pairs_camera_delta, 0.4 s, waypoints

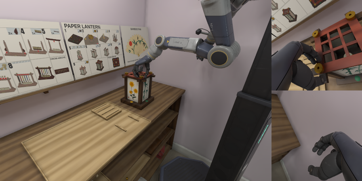R 454 -226 939, -3 91 42, 3 -42 91, 34, tips 15 23 125, 24 71 126, 6 71 125, -10 40 67, -21 39 60. L 36 -93 852, -2 91 41, 94 16 -30, 35, tips 16 -22 124, 24 -71 125, 6 -72 125, -9 -41 61, -21 -40 55. Base. Camera 498, 3 -91 -41

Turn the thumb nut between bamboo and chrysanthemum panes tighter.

R: position x=-1 y=+0 z=-1 rotation rx=+0.0 ry=+0.0 rz=+0.0 grip=+1 thumb thumb_x=+0 thumb_y=+0 thumb_z=+0 index index_x=+0 index_y=+0 index_z=+0 middle middle_x=+0 middle_y=+0 middle_z=+0 ring ring_x=+0 ring_y=+1 ring_z=-1 little little_x=+0 little_y=+0 little_z=+0 | L: position x=-2 y=+1 z=-1 rotation rx=+0.2 ry=-0.8 rz=-0.1 grip=-1 thumb thumb_x=-1 thumb_y=+0 thumb_z=+0 index index_x=+0 index_y=+0 index_z=+0 middle middle_x=+0 middle_y=+0 middle_z=+0 ring ring_x=+0 ring_y=+1 ring_z=+4 little little_x=+0 little_y=+1 little_z=+4 | base forward=+0 left=+0 turn_left=+0.0
